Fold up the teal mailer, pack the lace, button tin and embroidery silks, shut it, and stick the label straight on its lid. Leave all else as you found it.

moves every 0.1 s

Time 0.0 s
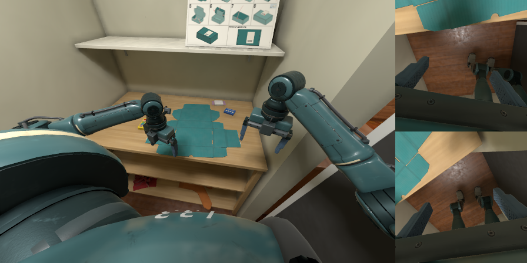C544 R554591327500600501587501450110e588566267 L464611337501600499587499450110e395564308 E530543

hold
R500497500 L500497500
R500490500e500491500 L500490500e500491500
R500481500e500482500 L500482500e500482500
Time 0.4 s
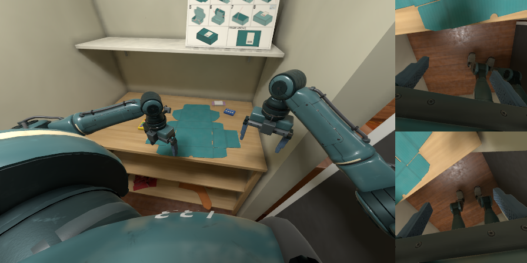C544 R554590327500600501586501450110e588567267 L464611337501600499587499450110e395565308 E530543

R500476500e500477500 L500476500e500477500
R500477500e500477500 L500476500e500478500
R500480500e500479500 L500480500e500478500
R500487500e500485499 L500488500e500483499
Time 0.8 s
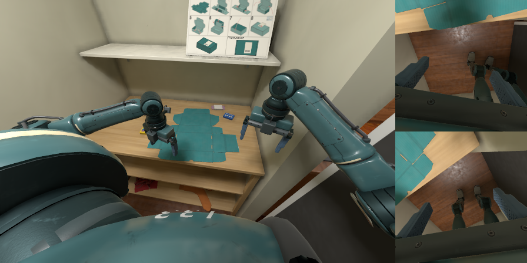C544 R554590327500600501587501450110e588566267 L464611337501600500587499450110e395565308 E530543

R500496500e500494499
hold
hold
L500499500
hold
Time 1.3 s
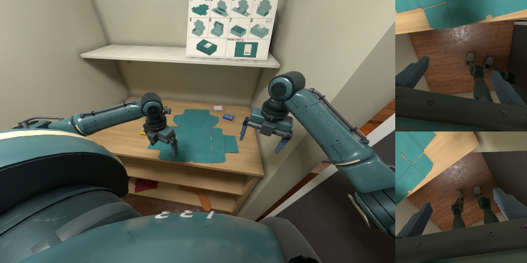C544 R554591327500600501586501450110e588566267 L464612337501600499587499450110e395564308 E530543

B499502500
B497508500
B494517500
B491524500
